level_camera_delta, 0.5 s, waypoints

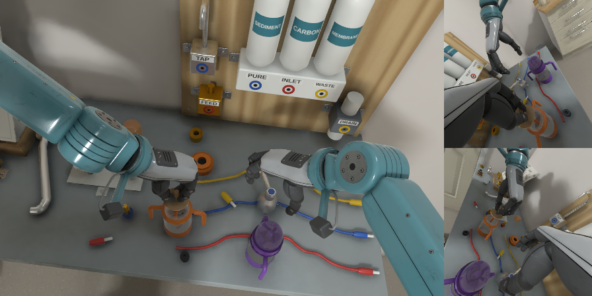R 135 559 295, 0 100 0, -71 0 70, 75, tips 15 2 124, 21 92 125, 4 92 125. L -37 583 296, -1 100 0, -94 -1 -35, 1, tips 16 -37 124, 22 -54 125, 4 -53 125. Base. Camera 731, 7 82 57, 100 -8 0

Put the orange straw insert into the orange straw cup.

R501499500501501500501t500500500i500500500m500500500 L500528498500500500504t500502500i500498500m500498500 B500500500
